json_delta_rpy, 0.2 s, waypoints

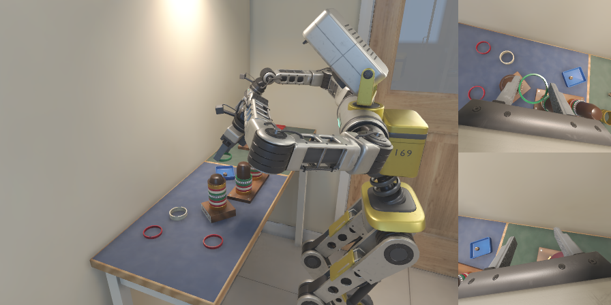R 540 -379 195, 65 13 -74, 21 -98 1, 76. L 474 109 199, 55 -10 -83, -18 -98 0, 59. Base. Camera 190 1043 640, 24 -88 -41, -97 -25 -3

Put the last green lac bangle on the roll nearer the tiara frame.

{"right": {"position": {"x": -0.4, "y": 0.6, "z": -0.2}, "rotation": {"roll": 0.0, "pitch": 0.0, "yaw": -0.5}}, "left": {"position": {"x": -18.3, "y": -49.1, "z": 1.0}, "rotation": {"roll": -0.3, "pitch": -0.2, "yaw": 0.2}, "grip": 0.51}, "base": {"forward": -0.5, "left": 0.1, "turn_left": 0.0}}
